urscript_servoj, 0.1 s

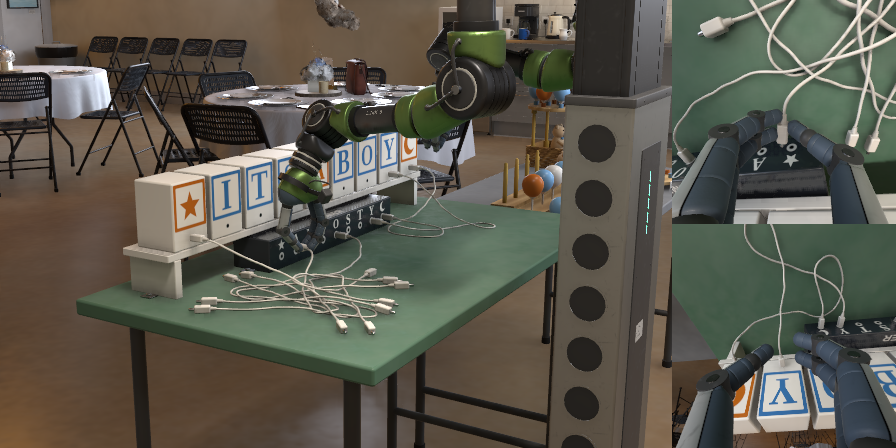R joints 2 -21 120 -39 -84 -88, 381 -299 992, 26 1 -97, 0 100 1, 22, tips 0 -20 146, 12 19 146, -12 19 147. L joints -10 -10 91 -34 -73 -92, 414 205 861, 3 -12 -99, 37 93 -10, 6, tips 0 12 144, 12 -10 146, -12 -13 146. Torso joints 813. Base. Camera -579 1659 1328, 52 -82 -24, -85 -53 -1
servoj([0.0350, -0.3731, 2.1030, -0.6872, -1.4705, -1.5329]) # right
rq_move(211) # right
set_thumb([0.000, -0.020, 0.146]) # right
set_index([0.012, 0.019, 0.146]) # right
set_middle([-0.012, 0.019, 0.147]) # right
servoj([-0.1798, -0.1735, 1.5924, -0.6019, -1.2782, -1.6000]) # left
rq_move(243) # left
set_thumb([0.000, 0.012, 0.144]) # left
set_index([0.012, -0.010, 0.146]) # left
set_middle([-0.012, -0.013, 0.146]) # left
set_torso([0.813])
set_base([0.000, 0.000, 0.0000])

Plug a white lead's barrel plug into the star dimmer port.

rq_move(212) # right
servoj([-0.1818, -0.0997, 1.4791, -0.5745, -1.4210, -1.3285]) # left
rq_move(255) # left
set_thumb([0.000, -0.002, 0.138]) # left
set_index([0.012, 0.001, 0.141]) # left
set_middle([-0.012, -0.001, 0.141]) # left
set_base([0.000, 0.000, -0.0001])
